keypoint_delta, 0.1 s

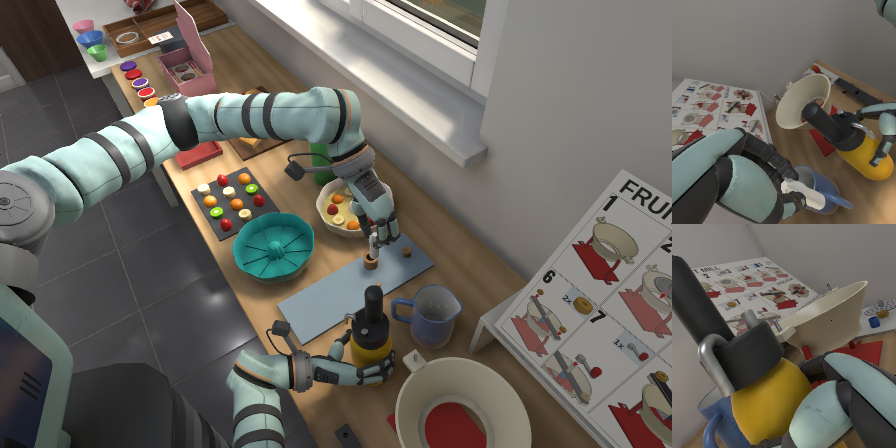R 11 698 325, 65 24 72, 74 0 -67, 60, tips 13 4 104, 17 76 105, 3 77 105. L 21 539 431, 1 100 1, -66 0 75, 9, tips 13 -28 104, 19 -50 105, 3 -49 105. Base. Camera 1594, -6 76 65, 100 7 0

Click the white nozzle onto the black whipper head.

R500500500511500490489500510t502541490i499471497m500485498 L494470461505500490496499505t502481492i498512495m501508496 B500500500
